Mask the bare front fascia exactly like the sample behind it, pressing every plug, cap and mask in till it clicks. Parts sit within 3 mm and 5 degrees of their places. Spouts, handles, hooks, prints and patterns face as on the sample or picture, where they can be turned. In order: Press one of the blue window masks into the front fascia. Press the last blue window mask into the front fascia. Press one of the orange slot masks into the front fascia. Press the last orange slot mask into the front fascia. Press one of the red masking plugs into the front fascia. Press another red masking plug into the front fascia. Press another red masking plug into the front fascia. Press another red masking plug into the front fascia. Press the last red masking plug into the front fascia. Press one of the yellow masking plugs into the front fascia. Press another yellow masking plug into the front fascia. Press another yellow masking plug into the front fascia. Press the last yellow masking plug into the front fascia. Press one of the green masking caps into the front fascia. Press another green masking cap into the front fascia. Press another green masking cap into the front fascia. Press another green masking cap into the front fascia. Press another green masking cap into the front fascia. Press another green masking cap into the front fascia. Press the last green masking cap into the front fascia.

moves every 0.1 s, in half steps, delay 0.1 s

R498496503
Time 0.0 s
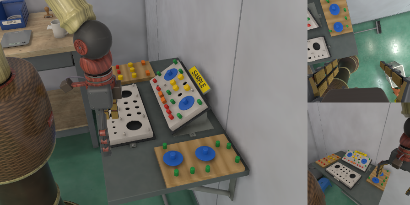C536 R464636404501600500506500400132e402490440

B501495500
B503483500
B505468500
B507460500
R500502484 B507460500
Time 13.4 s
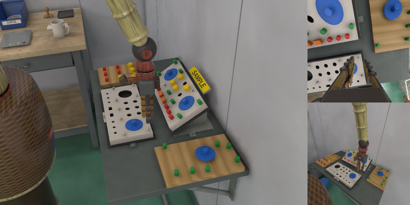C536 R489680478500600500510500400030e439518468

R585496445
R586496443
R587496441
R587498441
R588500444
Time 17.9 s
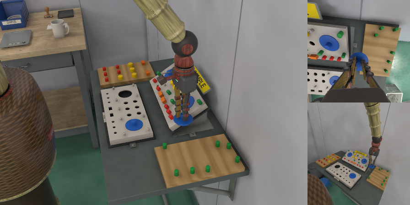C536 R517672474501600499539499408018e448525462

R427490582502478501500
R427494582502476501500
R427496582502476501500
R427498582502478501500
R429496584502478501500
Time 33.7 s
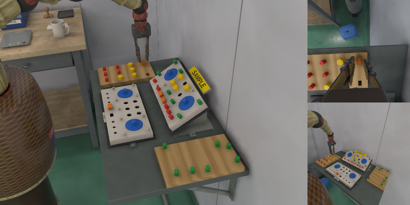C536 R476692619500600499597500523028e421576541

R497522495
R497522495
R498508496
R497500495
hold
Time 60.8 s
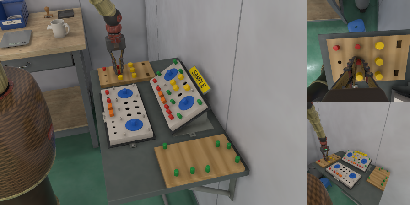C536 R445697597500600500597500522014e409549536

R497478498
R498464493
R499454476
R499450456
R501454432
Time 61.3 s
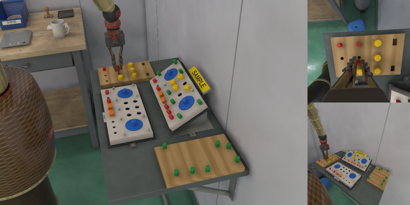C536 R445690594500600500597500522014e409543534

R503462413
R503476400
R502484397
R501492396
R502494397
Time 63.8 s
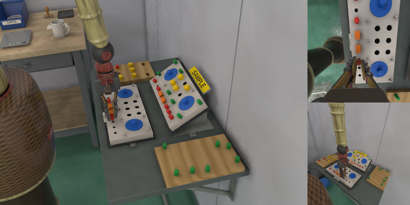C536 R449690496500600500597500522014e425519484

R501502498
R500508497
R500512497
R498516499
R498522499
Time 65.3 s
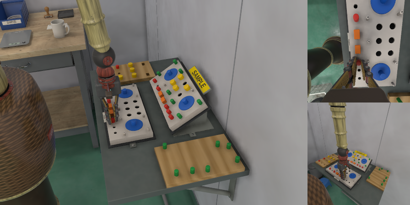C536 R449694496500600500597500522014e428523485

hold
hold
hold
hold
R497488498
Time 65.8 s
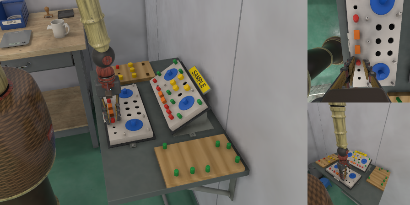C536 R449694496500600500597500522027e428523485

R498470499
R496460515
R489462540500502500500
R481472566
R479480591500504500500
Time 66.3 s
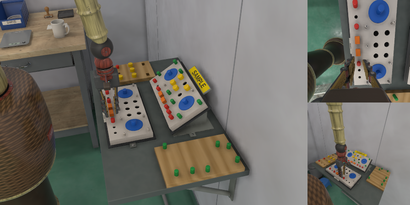C536 R448688500500600500598500522027e423518486

R478488602
R475494605502504501500
R475496605
R474498604502504501500
R475496605
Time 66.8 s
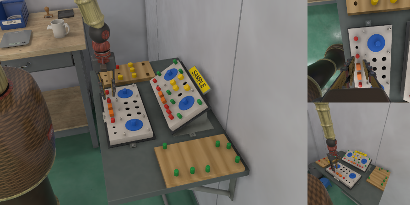C536 R441685530500600499598500519027e414518502

R474496607503502500500
R474498607503504500500
R474498607
R474498607502504501500
R476496608
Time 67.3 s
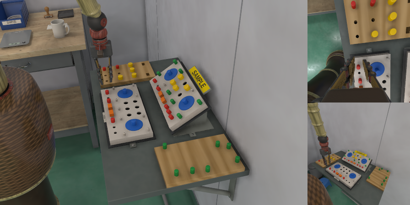C536 R435685560500600499599500516027e406523517

R476496608502504501500
R474496607
R475500605503504500500
R475504605
R477510594503502500500
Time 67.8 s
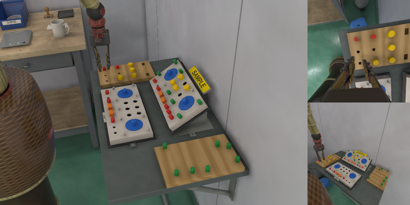C536 R429685590500600499599500512027e400532531

R481516579503504500500
R485520554
R491522531
R496516512502502501500
hold
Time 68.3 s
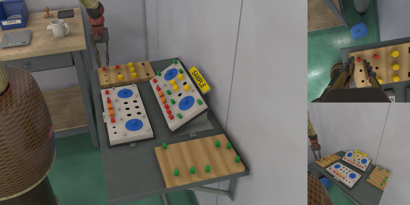C536 R425691606500600500599500510027e397543540

R498496499501500498500
R498496496
hold
R498504499
R498520499
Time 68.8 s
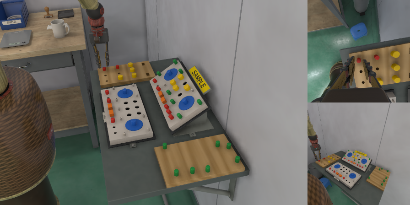C536 R425692606500600500600500510027e397544541

R498526496
R498518496
R498504499
hold
R498498496500500500473
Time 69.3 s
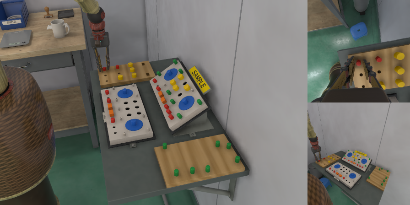C536 R425697607500600500600500510027e397548542

hold
hold
hold
R497496498
hold
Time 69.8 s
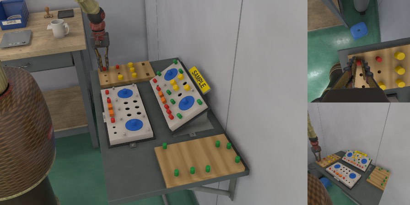C536 R425697606500600500600500510015e397549542

hold
hold
R500492497
R498478496
R499460492
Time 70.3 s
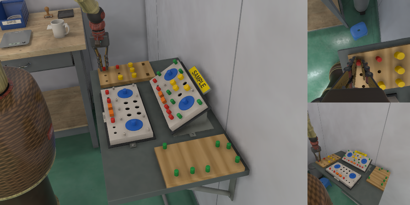C536 R425696606500600500600500510014e397548542

R503450474
R509448451
R514456427
R518464407
R522476395
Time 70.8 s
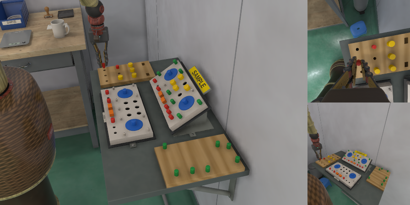C536 R427685594500600500600500510014e398536535

R522484392
R520492391
R520496391
R521498389
R521496389
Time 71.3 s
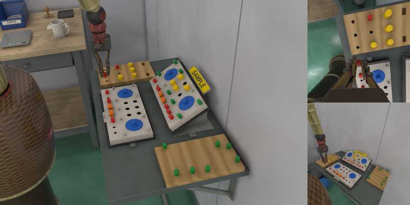C536 R434683565500600500600500510014e403524521

R523496391500500500500
R523496391
R523498391
R522496392
R520496391
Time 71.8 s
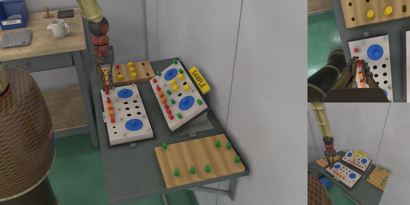C536 R440683536500600501600500510014e411518507

R521496389
R523498391
R523498391
R522500392
R522504395
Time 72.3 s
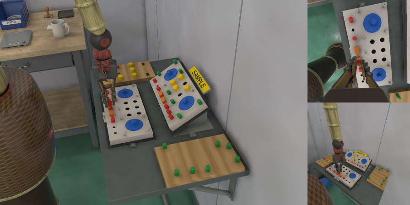C536 R446683509500600501600500510014e419515490

R519514408
R513520429
R508524458
R502524481
R499514494
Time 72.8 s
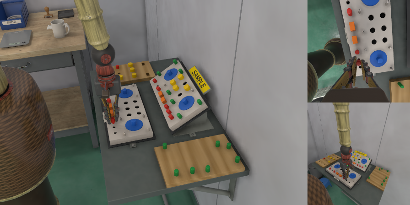C536 R451688488500600500600500510014e426517478

hold
hold
hold
R500502497
R500508497
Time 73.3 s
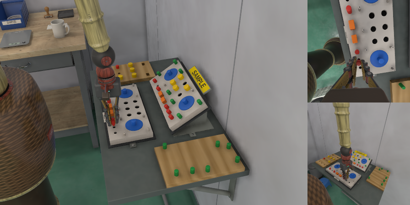C536 R451690488500600500600500510014e427519478

R500514497
R498516499
R497522498
R497526498
R498522496
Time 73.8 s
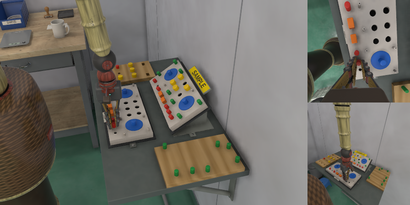C536 R451694488500600500600500510014e430523479

hold
R500504497
R497494498
R497492498
hold
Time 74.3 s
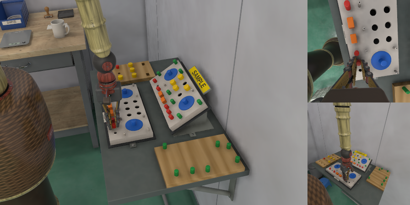C536 R451695488500600500600500510014e430523479

hold
R495496496
hold
hold
hold
R497496498500500500510
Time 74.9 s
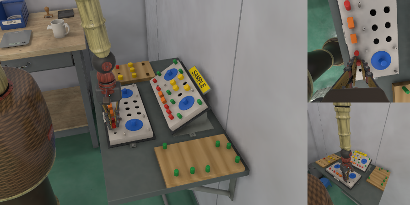C536 R451694488501600500600499510014e430523479

R497496498500500500508
hold
hold
R497496498
hold
R498490499
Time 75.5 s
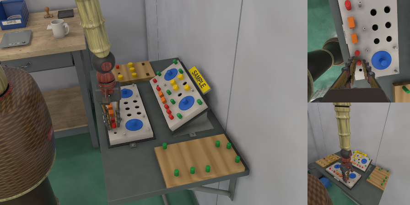C536 R451694487501600500600499510022e430523479

R500472500
R500458510
R497458533
R496466560499500502505
R493478586
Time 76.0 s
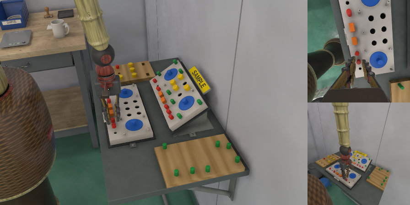C536 R451688491501600500600499510022e425517480

R492488601
R491494605
R490496607
R490496607
R488496605
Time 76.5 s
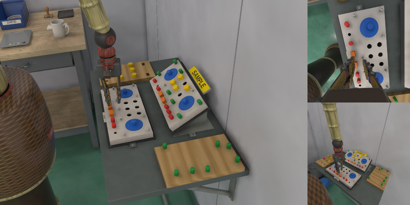C536 R449685518500600499600500510027e419518496

R490496607
R490498609
R491498608
R491496608
R490496607
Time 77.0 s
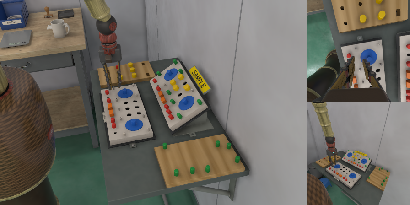C536 R447685547500600499600500510027e413523511

R490498607
R491496608
R491496608
R491496608
R490500607
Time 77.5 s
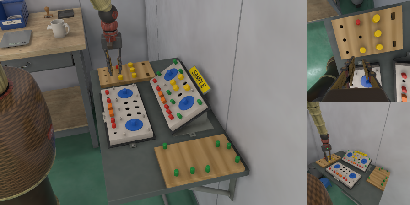C536 R444684577500600499600500510027e409531525

R490504607
R490510599
R491516582
R494520559
R497522533
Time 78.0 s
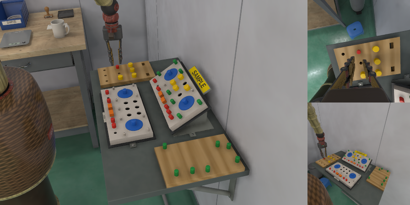C536 R442687605500600499600500510027e406545538

R499516514
R498508503
hold
hold
hold
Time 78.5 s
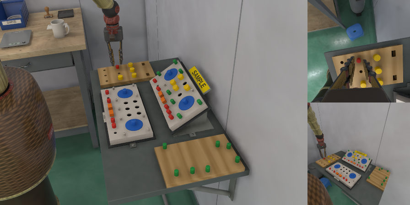C536 R442692611500600500600500510027e406552541

R498512496
R498524496
R498524496
R498510499
hold
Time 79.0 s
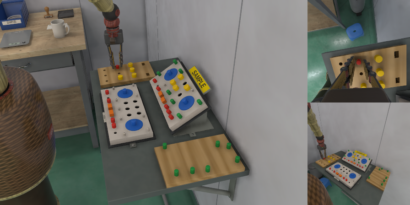C536 R442696611500600500600500510027e406555542

hold
hold
R498496499501500498473
R498498499
R497498498500500500500
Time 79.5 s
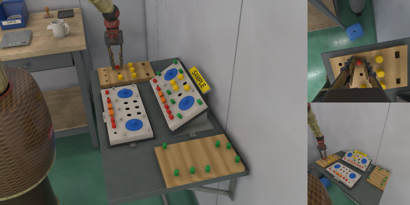C536 R442697610500600500600500510027e406555542

R498496496
hold
hold
hold
hold
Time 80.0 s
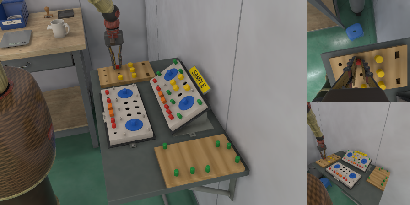C536 R442697610500600500600500510015e406555542

hold
hold
R498492499
R497478498
R498462493
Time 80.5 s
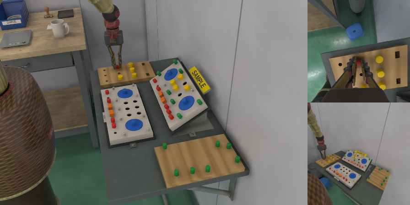C536 R442697610500600500600500510014e406555542

R500450474
R503448451
R506454425
R507464404
R508476394
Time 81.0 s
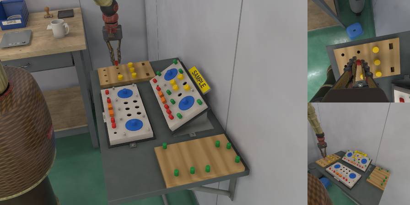C536 R443686601500600501600500510014e406541535

R507484391
R507492391
R507496391
R507496388
R507496388
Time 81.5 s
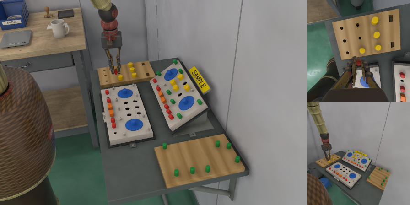C536 R445683572500600501600500510014e409528522

R507496388
R506496390
R507496391
R507498391
R509498389
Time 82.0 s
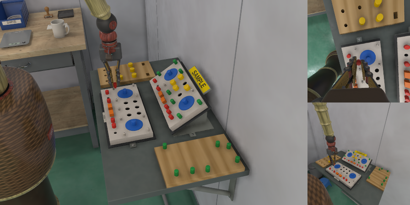C536 R448683542500600501600500510014e414520507

R509496389
R506496390
R507496391
R507498391
R509498389
